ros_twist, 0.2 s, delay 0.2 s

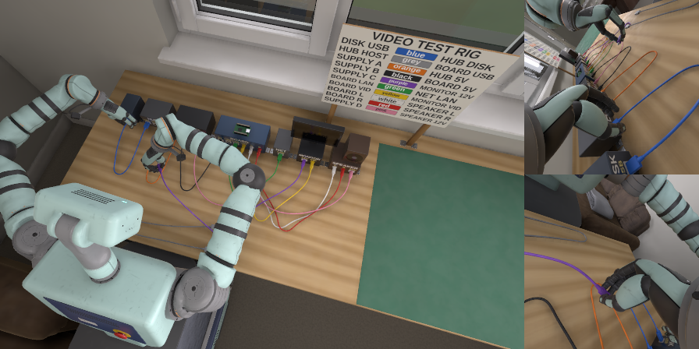R 469 80 856, 1 1 -100, -61 79 0, 6, tips 13 29 104, 21 47 105, 6 47 105. L 603 263 850, 6 0 -100, 0 100 0, 20, tips 13 -23 104, 20 -56 105, 5 -56 105. Base. Camera 171 -383 1792, 36 11 -93, 27 -96 -1

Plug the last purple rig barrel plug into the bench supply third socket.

right_twist: {linear: {x: 0.209, y: -0.082, z: -0.068}, angular: {x: -0.01, y: 0.00, z: -1.12}}
right_gripper: {position: 0.000}
right_thumb: {thumb_x: 0.000, thumb_y: 0.000, thumb_z: 0.000}
right_index: {index_x: 0.000, index_y: 0.000, index_z: 0.000}
right_middle: {middle_x: 0.000, middle_y: 0.000, middle_z: 0.000}
left_twist: {linear: {x: 0.000, y: 0.000, z: 0.000}, angular: {x: 0.00, y: 0.00, z: 0.00}}
left_gripper: {position: 0.020}
left_thumb: {thumb_x: 0.000, thumb_y: 0.000, thumb_z: 0.000}
left_index: {index_x: 0.000, index_y: 0.000, index_z: 0.000}
left_middle: {middle_x: 0.000, middle_y: 0.000, middle_z: 0.000}
cmd_vel: {linear: {x: 0.000, y: 0.000}, angular: {z: 0.00}}
